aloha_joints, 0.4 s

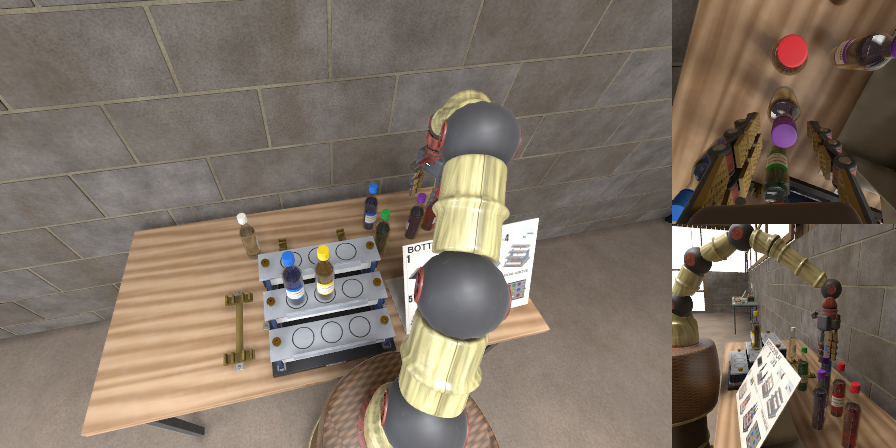R joints 43 32 23 69 0 55 38, 538 -479 968, 0 -1 -100, -99 -14 0, 54. Torso joints 229. Base. Camera 44 147 1716, 55 -31 -77, -50 -87 0
[0.757, 0.558, 0.394, 1.211, -0.004, 0.968, 0.672, 0.41, 0.229, 0.000, 0.000, 0.000]

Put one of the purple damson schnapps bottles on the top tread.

[0.757, 0.560, 0.400, 1.215, -0.003, 0.955, 0.671, 0.41, 0.229, 0.000, 0.000, 0.000]
